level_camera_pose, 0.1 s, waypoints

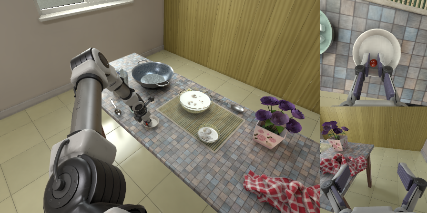R 593 540 -44, 49 13 86, 87 -2 -49, 96. L -71 743 697, 22 93 29, 80 0 -61, 16. Camera 768, 0 67 75, 100 0 0
R648635239549513586587498451096 L482686424522593529580500439016

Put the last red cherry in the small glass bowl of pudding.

R648635239549513587587498451096 L485678424522593528580500439015
